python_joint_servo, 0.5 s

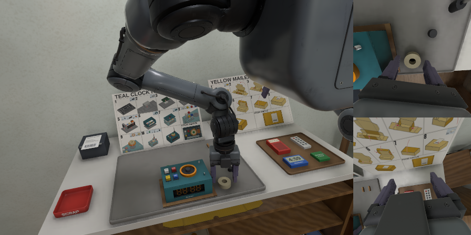R joints 8 -1 4 110 -3 -93 -1, 537 -260 214, 42 0 -91, 0 -100 0, 94. L joints 64 25 -116 111 -63 -35 -21, 257 102 45, 0 0 -100, -26 -97 0, 61. Torso joints 680. Base. Camera -278 320 557, 90 -12 -42, -18 -98 -10
right.servo_j([0.135, -0.025, 0.064, 1.926, -0.048, -1.625, -0.019])
right.gripper.move(0.094)
left.servo_j([1.121, 0.430, -2.024, 1.945, -1.099, -0.607, -0.373])
left.gripper.move(0.061)
torso.move(0.680)
base.move(0.000, 0.000, 0.000)

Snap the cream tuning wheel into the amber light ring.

left.servo_j([1.101, 0.427, -2.034, 1.914, -1.068, -0.615, -0.408])
left.gripper.move(0.021)
